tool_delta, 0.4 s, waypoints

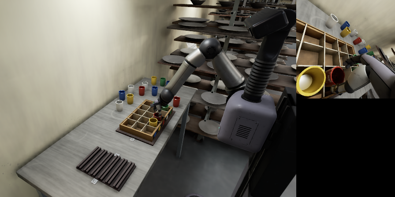R 79 609 876, 3 100 1, -31 0 95, 58, tips 13 1 105, 20 71 106, 6 72 106, -8 35 48. Base. Camera 696, 2 50 86, 100 -4 0

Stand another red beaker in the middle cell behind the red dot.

R369596481501502528505t500500500i500505500m499505500r500499506 B500500500
